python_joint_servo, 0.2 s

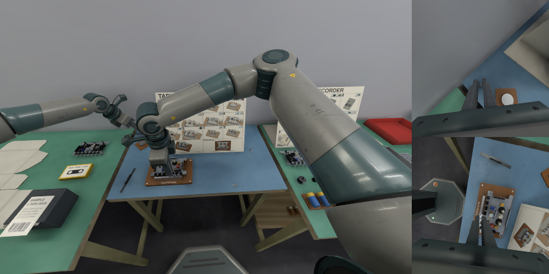R joints 102 0 -103 107 -83 75 13, 443 121 78, 0 0 -100, 100 3 0, 7. L joints 92 51 -104 86 -86 49 -5, 754 328 39, 37 -29 -88, -61 -79 0, 13. Torso joints 629. Base. Camera 138 -2 558, 71 -5 -70, -7 -100 0
right.servo_j([1.773, -0.008, -1.790, 1.867, -1.442, 1.305, 0.231])
right.gripper.move(0.007)
left.servo_j([1.598, 0.897, -1.816, 1.493, -1.502, 0.859, -0.082])
left.gripper.move(0.013)
torso.move(0.629)
base.move(0.000, 0.000, 0.000)

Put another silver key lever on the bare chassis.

right.servo_j([1.784, 0.123, -1.777, 2.021, -1.459, 1.321, -0.057])
right.gripper.move(0.009)
left.servo_j([1.599, 0.896, -1.817, 1.493, -1.503, 0.859, -0.080])
